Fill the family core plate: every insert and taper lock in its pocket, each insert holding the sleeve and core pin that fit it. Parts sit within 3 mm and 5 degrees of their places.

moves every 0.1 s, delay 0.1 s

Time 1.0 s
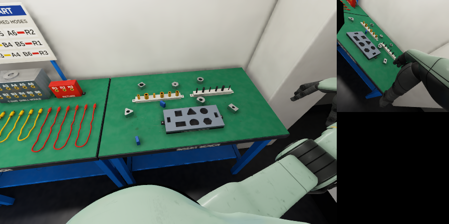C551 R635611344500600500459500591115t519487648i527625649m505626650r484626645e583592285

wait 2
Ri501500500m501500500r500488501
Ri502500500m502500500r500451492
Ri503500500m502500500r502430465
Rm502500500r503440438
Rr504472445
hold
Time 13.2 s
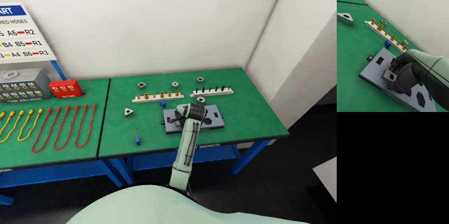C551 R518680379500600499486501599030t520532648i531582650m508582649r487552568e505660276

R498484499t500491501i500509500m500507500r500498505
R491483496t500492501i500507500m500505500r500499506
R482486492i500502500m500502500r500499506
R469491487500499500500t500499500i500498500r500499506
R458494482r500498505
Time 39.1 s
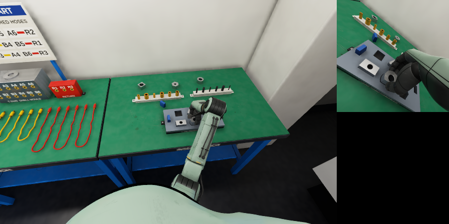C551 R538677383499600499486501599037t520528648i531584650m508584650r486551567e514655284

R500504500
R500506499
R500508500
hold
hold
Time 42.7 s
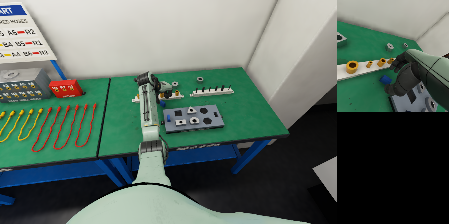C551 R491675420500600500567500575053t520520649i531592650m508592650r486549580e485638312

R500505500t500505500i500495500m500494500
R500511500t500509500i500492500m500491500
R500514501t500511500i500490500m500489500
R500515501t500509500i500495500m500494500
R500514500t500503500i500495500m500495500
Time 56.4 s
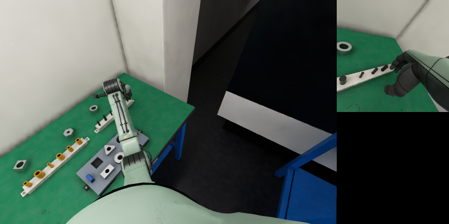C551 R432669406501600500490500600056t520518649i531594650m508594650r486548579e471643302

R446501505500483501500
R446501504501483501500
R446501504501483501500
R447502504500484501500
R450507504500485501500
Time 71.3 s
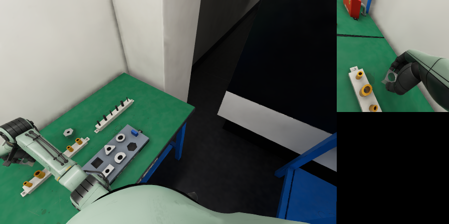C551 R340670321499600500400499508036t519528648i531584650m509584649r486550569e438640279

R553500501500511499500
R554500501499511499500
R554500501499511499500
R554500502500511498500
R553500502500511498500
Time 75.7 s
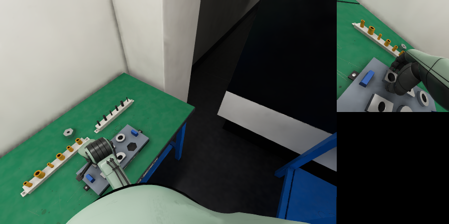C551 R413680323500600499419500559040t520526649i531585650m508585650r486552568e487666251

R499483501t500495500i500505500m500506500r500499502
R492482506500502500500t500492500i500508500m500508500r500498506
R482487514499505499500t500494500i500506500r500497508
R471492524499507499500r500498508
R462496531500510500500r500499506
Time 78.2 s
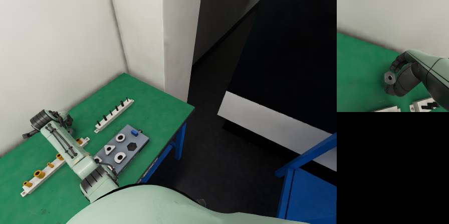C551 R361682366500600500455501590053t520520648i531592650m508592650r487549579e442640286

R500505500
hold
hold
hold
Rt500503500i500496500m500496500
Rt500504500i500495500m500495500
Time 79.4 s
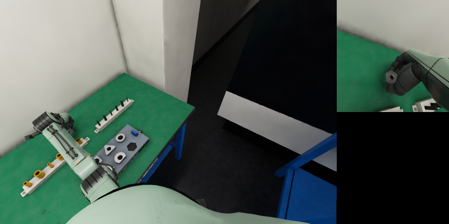C551 R360684366500600500455500590045t520524648i531588650m508589650r487549579e443641286

Rt502522495i499487497m499488496
Rr500500496
R501494499t502521495i499488498m500489497r500500497
R502485499r500500497
R510475498501502501500r500501497
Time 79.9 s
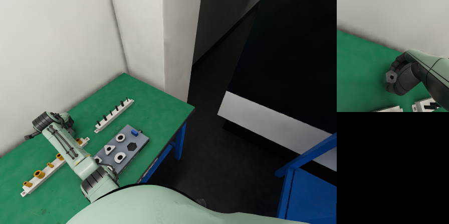C551 R361683365500600499455501590040t520526648i531586650m508586649r487549574e443641286

R524467495501505500500t501522495r500501497
R538470491500507500500
R547480489500508500500r500501497
R552492487499508499500
R553497487499509499500
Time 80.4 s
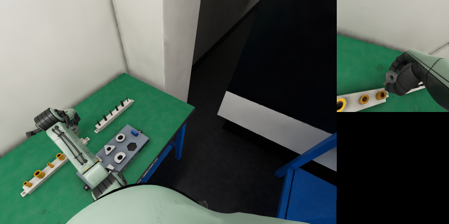C551 R379670361499600501466499594040t519526648i531585650m508586649r487550569e450647282

R553499488499509499500t502522495r500501499
R553499488499509499500
R553499487499509499500
R553500487500509499500
R553499487500509499500
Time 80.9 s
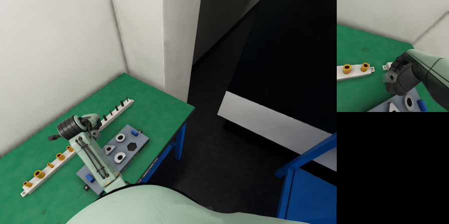C551 R408670354499600501482499598040t519526648i531585650m508586649r486551568e466658272

R554499487499510499500
R554499487499510499500
R553500488499509499500
R551501488500509499500
R547502489500508499500
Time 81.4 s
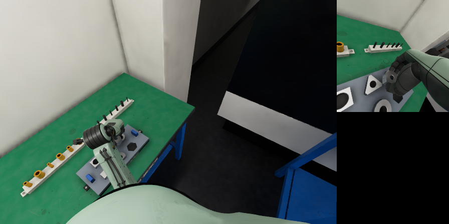C551 R437670347499600500500500600040t519526648i531585650m508586649r486551568e481664261

R538503491499506499500
R526505494499505499500
R515505496
hold
hold
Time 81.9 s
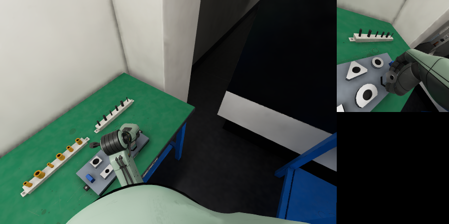C551 R453673343499600500508500600040t519526648i531585650m508586649r486551568e489666252

R500498500500500499500
hold
R500499500
R500501500
R500503501500501501500
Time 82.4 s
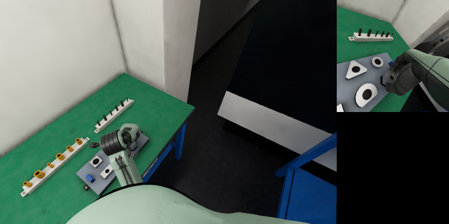C551 R452673343500600500508500600040t519526648i531585650m508586649r486551568e489666252

R501505501499501501500
R501505501499501501500
R500503501
R500501500
hold
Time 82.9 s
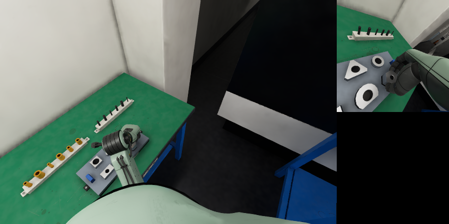C551 R453676344499600499510501599040t519526648i531585650m508586649r486551568e489666251

hold
hold
R500499500500499500500
hold
R500500499
R500501499
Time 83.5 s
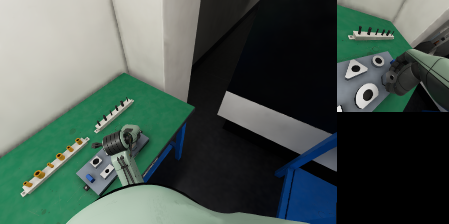C551 R453676344499600499509501600040t519526648i531585650m508586649r486551568e490666251

R500503500
R500504500
R500505500
R500506500
hold
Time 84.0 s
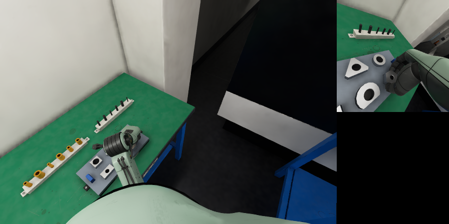C551 R453679344499600499509501600040t519526648i531585650m508586649r486551568e490666250

hold
hold
hold
R500501500t502517497i499491498m499492498
R500502500t501506499i500497499m500497499
Rt500499500i500501500m500501500
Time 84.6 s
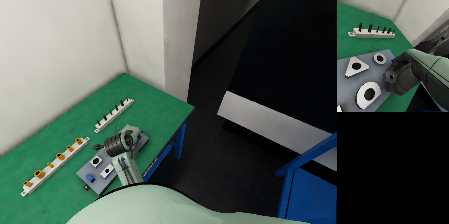C551 R452680344499600499509501600041t519525648i531585650m508586650r486551568e491666249

hold
Ri500501500m500501500
R500499499t500499500i500501500m500501500
R500492499501500499500t500497500i500503500m500503500
R500483500t500495500i500506500m500506500r500499503
R500476500t500496500m500505500r500498507
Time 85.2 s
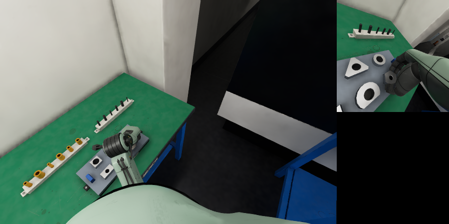C551 R453678344499600500509500600048t519522648i531589650m508589650r486551568e491666249

R500473500t500498500i500503500m500502500r500497508
R500477500500500499500r500498507
R500484500r500499505
R500492500
Rr500500502
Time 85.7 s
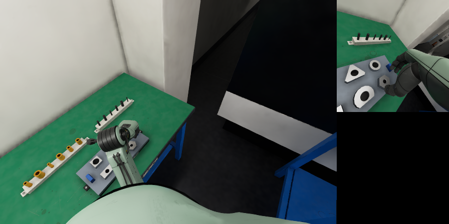C551 R453666344500600500509499600054t519519648i531593650m508593650r487548578e487665256

R500500500
hold
R500499500
R500494500e500495500
R500487500e500486499
R500480500e500480500
R500478500e500479500
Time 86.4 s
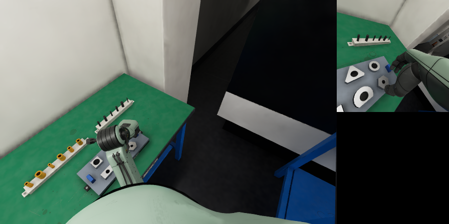C551 R453666344500600500509500600054t519519648i531593650m508593650r487548579e486665257

R500480500e501479499
R500486500e501484498
R500494500
hold
hold
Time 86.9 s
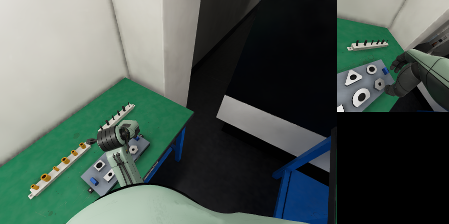C551 R453666344500600500509500600054t519519648i531593650m508593650r487548579e486665256

hold
R499500499500499500500i500499500
R492501497500497500500t500504500i500496500m500496500
R482502494500494500500t500505500i500495500m500495500
R469504489500489500500i500495500m500495500
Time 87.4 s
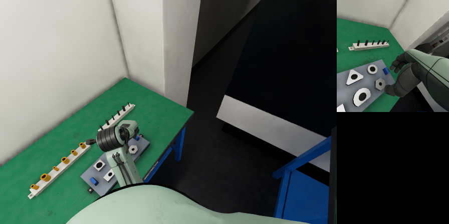C551 R451666343500600500507500600053t519520648i531592650m508592650r487548579e486665256

R459505485500486500500t500504500i500495500m500495500
R454506483500484501500t500503500
R452507483500483501500t500503500
R452507483500483501500t500504499i500497499m500498499
R451506483499483501500t500500501i500499500m499500500
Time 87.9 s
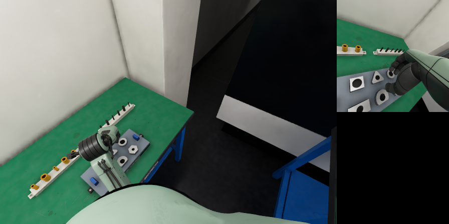C551 R429669335501600501481499598040t519526648i531585650m508585650r487548579e483665255

R451506483499483501500t500501500i500499500m500499500
R452506483500483501500t500505500i500498500m500498500r500500498
R452506483500483501500t500501500i500501500m500501500r500500501
R451506482500483501500r500500501
R451507483500483501500
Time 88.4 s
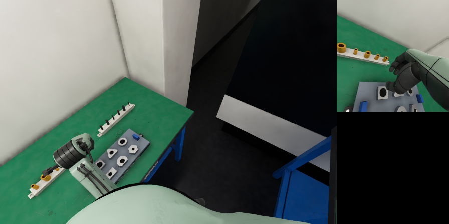C551 R402673326501600500450500587034t520530648i531583650m508583649r487548579e476664257

R452507483499483501500
R452506483499483501500t500499500
R451506483500483501500
R452506483500483502500
R453507483500483502500
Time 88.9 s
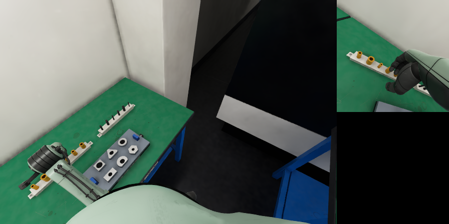C551 R375677316501600500425501566038t519528649i531585650m508585650r487548580e465660260

R456509485500484501500
R462510487499487501500
R473510491499491501500
R484509495500494502500
R493505497
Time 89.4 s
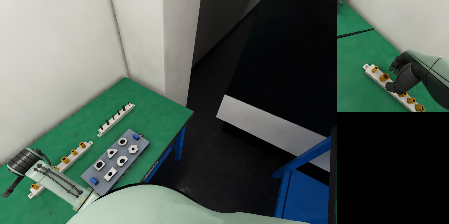C551 R354682308501600500410501544038t519528649i531585650m508585650r487548580e454655263

hold
hold
R500500501500500500500
R500501501t500501500i500499500m500499500
R500505501t500503500r500500499
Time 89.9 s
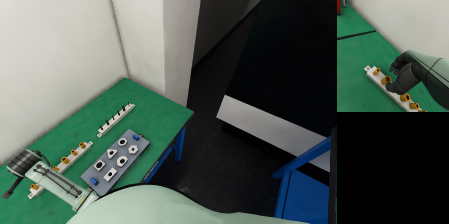C551 R352683308500600500409500542038t519528649i531585650m508585650r487548580e453655263

R501509500t501507499i500497500m500497500r500501497
R501511500t500501500i499500500m501500500r500501500
R500512500i500499500m500499500r500500501
R500511500
R500509500t500498500
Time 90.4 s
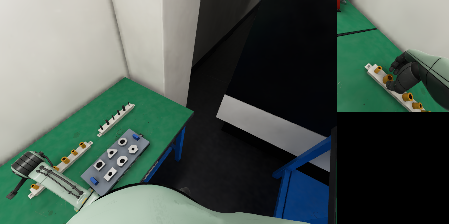C551 R352688308500600500409500542033t520531649i530583650m508584650r487549579e454656262

R500505500
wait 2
Ri500501500
Rt500501500i500499500m500499500
Rt500505500i500495500m500496500
Ri500495500m500496500
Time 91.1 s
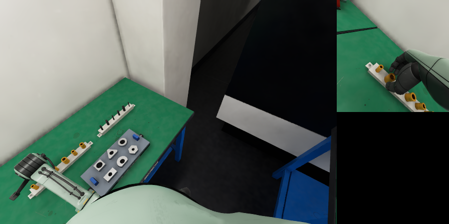C551 R352691308500600500409500542035t519529649i531583650m508583650r487548580e455656262

Rt500504500i500495500m500496500
Rt500504500i500495500m500496500
Rt500504500i500495500m500496500
Rt500501500i499500500m501500500
Rt500504499i499498499m500499499r500500499
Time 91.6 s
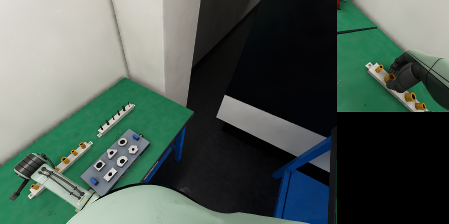C551 R352691308500600500409500542023t520535649i531576650m508577650r487548580e455656262

Rt501510497i499495498m500496498r500500496
Rt501515496i499492498m499493498
R500499501m500493498r500500496
R500492500i499492498m500493498r500500497
R501484500r500500497
R508477502500501500500r500500497
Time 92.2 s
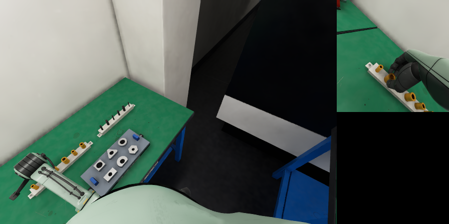C551 R352690308500600500409500542020t520536648i530575650m508577650r487549575e455656262

R519475504500503500500t501514496r500501497
R532479508500505500500
R544484511500507499500r500501497
R550490512500508499500
R551494512500509499500
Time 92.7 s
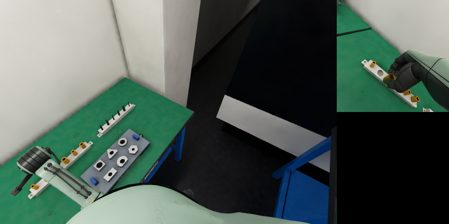C551 R365678311499600500413499549020t520536648i531575650m508577650r487550570e461659261

R551496511499509499500r500501498
R551496512499508499500
R551497512500508499500
R551497512500508499500
R548499511500508499500
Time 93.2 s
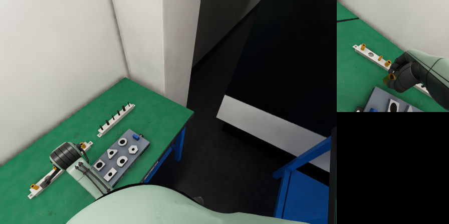C551 R393676317499600500421499562020t520536648i531575650m508577650r487551568e477664256

R542501510500507499500
R530503507500505499500
R519504504500503499500
R509503502500502499500
R503501501
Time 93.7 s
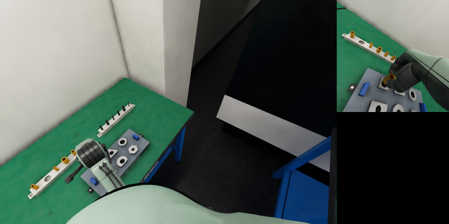C551 R412676322499600500429499570020t520536648i531575650m508577650r487551567e487666251

hold
hold
R500503500
R501506500501500500500
R501506500
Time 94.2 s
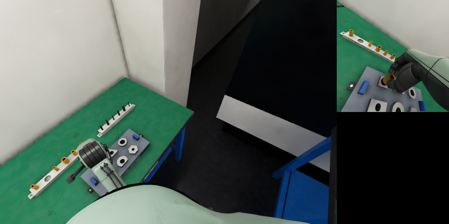C551 R413677322500600500429500571020t520536648i531575650m508577650r487551567e487666250

R501505500
hold
R500501500
hold
hold
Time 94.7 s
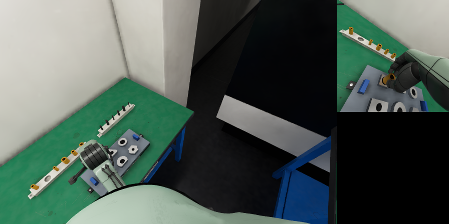C551 R413680322500600501429499571020t520536648i531575650m508577650r487551567e488666249

R500501500
R500502499
R500502499
R500502500
R500503500
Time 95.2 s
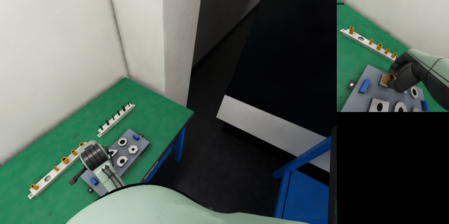C551 R413681322500600501429499571020t520536648i531575650m508577650r487551567e489666248

R500504500
R500507500
R500510500
R500511500
R501510500
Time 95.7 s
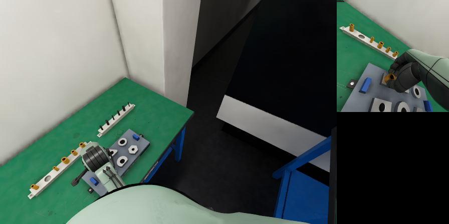C551 R413685322500600501429499571020t520536648i531575650m508577650r487551567e490666247

R501507500
R500503500
hold
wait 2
R500500500t500507498i500496499m500496498
R500501500t500499500i500499500m500499500
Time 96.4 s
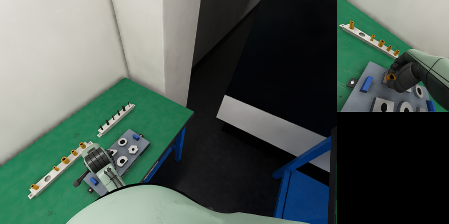C551 R413688322500600501429499571020t520536648i531575650m508577650r487551567e491666246

Ri500501500m500501500
hold
Rt500500499i500502500m500502500
R500498500t500499500
R500491500t500495500i500505500m500505500r500500501
R498484500t500493501i500506500m500505500r500498506
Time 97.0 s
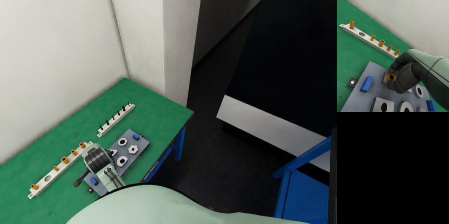C551 R413688322500600501429499571025t520534648i531577650m508579650r487551567e491666246

R487484502500498500500t500496500r500499506
R474489504500497499500r500499507
R459495507500496499500r500499506
R449499508499495500500r500499505
R446502508499494500500r500500504
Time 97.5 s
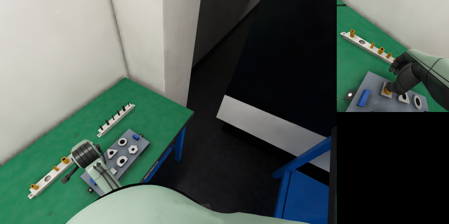C551 R402681324500600501427500568035t519529648i531583650m508584650r487549576e482665254

R446503508500494501500r500500502
R448504508500494501500
R452505507500495501500
R462505505500496501500
R475507503501497501500
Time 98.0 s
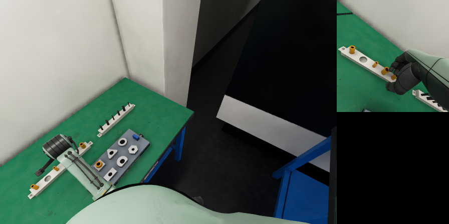C551 R374683328501600500420501560035t519529648i531583650m508584650r487548580e463658266

R488511502
R497514501
R501513500
R501511500500500501500
R500507500
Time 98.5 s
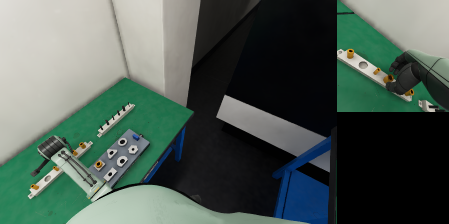C551 R366689329501600500418501557035t519529648i531583650m508584650r487548580e460657267

hold
hold
hold
Rt500502501i500496500m500496500
R500499500t500504501i500494500m500495500
Rt500504500i500494500m500495500
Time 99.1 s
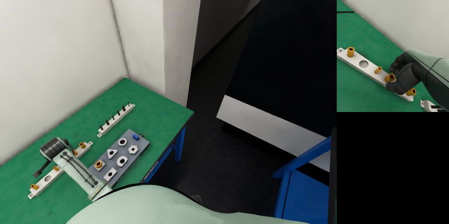C551 R366691329500600500418500557035t519529648i531583650m508583650r487548580e461657267

Rt500506500i500494500m500495500
Rt500506500i500494500m500495500
Ri500494500m500495500
Rt500502500m500494500
Rt500506498i499497499m500498499r500500499
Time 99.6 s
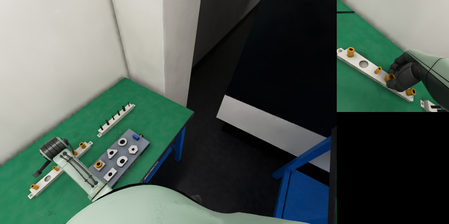C551 R366691329500600500418500557020t520536649i531574651m508575650r487548580e461657267

Rt501512496i498495498m499496497r500500497
Rt501517494i498493497m499494496r500500496
R501496500t501516495
R500488500i499492497m500493497r500500497
R504480502500501500500r500500497
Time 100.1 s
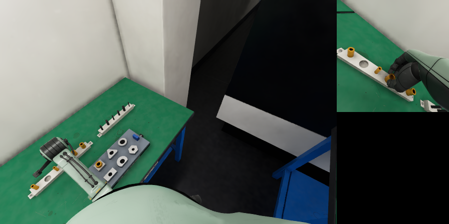C551 R367690329500600500418500557017t519538648i531573650m508575649r487548576e461657267

R512473504500502500500r500500497
R523473509500505500500r500501497
R536479514499508500500r500501497
R545487516499509500500
R549493517500510499500r500501497
